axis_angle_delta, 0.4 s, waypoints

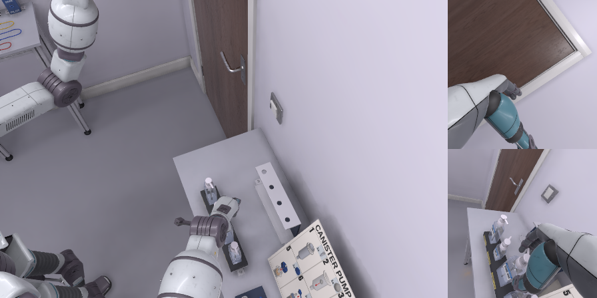R 591 -403 175, 0 -1 -100, 93 37 -1, 58, tips 21 19 153, 34 97 155, 9 97 154. L 821 49 769, 30 -96 0, -96 -30 -2, 119, tips 21 14 152, 30 -130 154, 6 -130 154. Camera 312 -803 1458, 31 41 -86, 75 -66 -5

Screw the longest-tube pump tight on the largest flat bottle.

right position: 0.3 -0.1 0.0; rotation: 0.03 0.01 1.00 27.2; gripper: 5.8; thumb: 0.0 -0.1 0.0; index: 0.0 0.0 0.0; middle: 0.0 0.0 0.0
left position: 0.0 0.0 0.0; thumb: 0.0 0.0 0.0
